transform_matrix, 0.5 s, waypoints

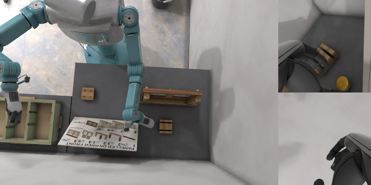R 668 -242 1269, 75 -42 -51, 64 63 43, 29, tips 16 17 107, 16 77 108, 6 44 74. L 661 369 858, 2 1 -100, -26 -97 -1, 46, tips 15 -16 124, 23 -77 125, 6 -77 125. Base. Camera 638 310 2244, -12 0 -99, -5 100 0
right matrix: -0.145 0.645 0.751 0.668 0.654 0.631 -0.416 -0.242 -0.743 0.431 -0.513 1.269; gripper: 0.029; thumb: 0.016 0.017 0.107; index: 0.016 0.077 0.108; middle: 0.006 0.044 0.074
left matrix: 0.966 -0.257 0.020 0.661 -0.257 -0.966 0.007 0.369 0.018 -0.012 -1.000 0.858; gripper: 0.046; thumb: 0.015 -0.016 0.124; index: 0.023 -0.077 0.125; middle: 0.006 -0.077 0.125
base: 0.000 0.000 0.000

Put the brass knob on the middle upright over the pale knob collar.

right matrix: -0.145 0.644 0.751 0.668 0.654 0.632 -0.416 -0.242 -0.742 0.431 -0.513 1.269; thumb: 0.015 0.016 0.107; index: 0.016 0.078 0.108
left matrix: 0.973 -0.230 0.002 0.668 -0.230 -0.973 0.006 0.369 0.001 -0.006 -1.000 0.808
